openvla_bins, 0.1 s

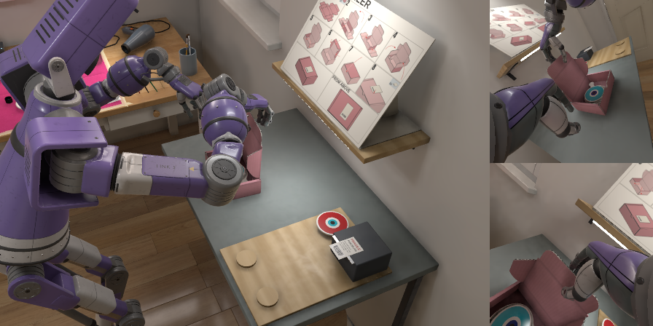R 29 -120 1458, 11 68 72, 78 -51 36, 30, tips 15 24 124, 21 68 125, 4 69 125, -12 69 121. L -164 -159 1594, 19 79 58, -87 -14 47, 14, tips 15 -26 124, 15 -67 125, 7 -43 75, -10 -40 66. Base. Camera 1891, 0 -75 -66

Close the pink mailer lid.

128 128 128 128 128 128 71 128 128 128 128 127 128 128 129 128 128 125 128 128 128 128 128 128 128 36 128 128 128 128 128 128 128 128 128 128 128 128 128 128 128
